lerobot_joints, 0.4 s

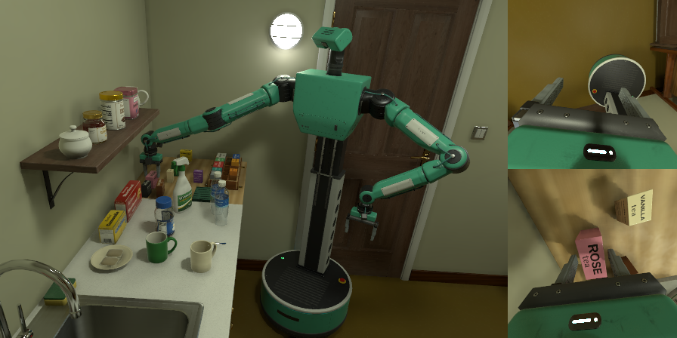R joints 67 31 113 37 95 68 85, 495 -797 965, 0 0 -100, -38 93 0, 59. L joints 53 60 -116 119 -144 55 -98, 290 299 882, 0 0 -100, 0 -100 0, 110. Torso joints 893. Base. Camera 1778 488 1804, -81 -42 -41, -48 87 6
{"right_j1.pos": 66.7, "right_j2.pos": 31.3, "right_j3.pos": 112.9, "right_j4.pos": 37.1, "right_j5.pos": 94.5, "right_j6.pos": 68.2, "right_j7.pos": 84.7, "right_grip.pos": 54, "left_j1.pos": 52.7, "left_j2.pos": 60.3, "left_j3.pos": -116.4, "left_j4.pos": 119.3, "left_j5.pos": -144.3, "left_j6.pos": 55.1, "left_j7.pos": -97.8, "left_grip.pos": 100, "t1.pos": 892.8, "forward.pos": 0.0, "left.pos": 0.0, "turn_left.pos": 0.0}

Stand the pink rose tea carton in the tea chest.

{"right_j1.pos": 66.7, "right_j2.pos": 31.2, "right_j3.pos": 112.9, "right_j4.pos": 37.1, "right_j5.pos": 94.5, "right_j6.pos": 68.2, "right_j7.pos": 84.7, "right_grip.pos": 29, "left_j1.pos": 52.7, "left_j2.pos": 60.3, "left_j3.pos": -116.4, "left_j4.pos": 119.3, "left_j5.pos": -144.3, "left_j6.pos": 55.1, "left_j7.pos": -97.8, "left_grip.pos": 100, "t1.pos": 892.8, "forward.pos": 0.0, "left.pos": 0.1, "turn_left.pos": 0.0}
